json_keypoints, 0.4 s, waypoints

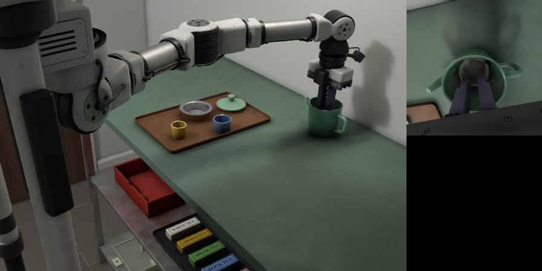R 927 -61 78, 0 0 -100, -9 -100 0, 14. Base. Camera -69 -677 628, 58 65 -50, 75 -66 1
{"arm": {"points": [926.6, -61.8, 198.1, 928.5, -44.4, 78.2, 925.4, -78.0, 78.0]}, "base": [0.0, 0.0, 0.000]}

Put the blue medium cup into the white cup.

{"arm": {"points": [890.1, -38.7, 255.7, 904.4, -22.2, 136.5, 902.4, -55.9, 136.4]}}
